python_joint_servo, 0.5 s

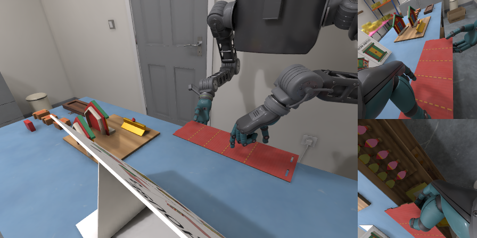R joints -37 -1 -7 130 10 -41 161, 412 -163 3, 95 30 1, 1 0 -100, 31, tips 15 25 124, 21 71 125, 4 71 125, -12 72 122. L joints 43 38 -56 105 63 -70 1, 484 76 43, -19 2 -98, -58 80 13, 60, tips 15 5 124, 15 -97 125, 6 -44 75, -10 -40 66. Torso joints 340. Base. Camera 979 186 397, -69 -53 -48, -59 81 -5
right.servo_j([-0.647, -0.024, -0.126, 2.269, 0.169, -0.721, 2.803])
right.gripper.move(0.031)
right.move_thumb(0.015, 0.025, 0.124)
right.move_index(0.021, 0.071, 0.125)
right.move_middle(0.004, 0.071, 0.125)
right.move_ring(-0.012, 0.072, 0.122)
left.servo_j([0.755, 0.662, -0.975, 1.826, 1.104, -1.215, 0.021])
left.gripper.move(0.060)
left.move_thumb(0.015, 0.005, 0.124)
left.move_index(0.015, -0.097, 0.125)
left.move_middle(0.006, -0.044, 0.075)
left.move_ring(-0.010, -0.040, 0.066)
torso.move(0.340)
base.move(0.000, 0.000, 0.000)

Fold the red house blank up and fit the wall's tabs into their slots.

right.servo_j([-0.629, -0.014, -0.145, 2.257, 0.141, -0.723, 2.836])
right.gripper.move(0.021)
right.move_thumb(0.015, 0.029, 0.125)
right.move_index(0.021, 0.066, 0.125)
right.move_middle(0.004, 0.065, 0.126)
right.move_ring(-0.012, 0.067, 0.122)
left.servo_j([0.778, 0.627, -0.966, 1.732, 1.204, -1.216, -0.117])
left.gripper.move(0.041)
left.move_thumb(0.015, -0.009, 0.124)
left.move_index(0.015, -0.084, 0.125)
